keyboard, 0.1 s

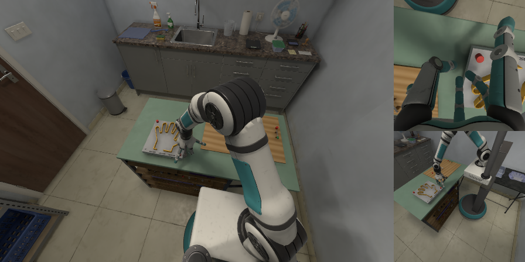R -57 786 423, 0 100 0, -56 0 83, 26, tips 0 -21 146, 100 -32 140, 12 16 146, -12 17 146, -106 -34 135. Base. Head 12 54. Camera 1699, 0 81 58, 100 0 0

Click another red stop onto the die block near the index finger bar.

> d27 w10 z2 index 1 0 -1 little 1 0 1
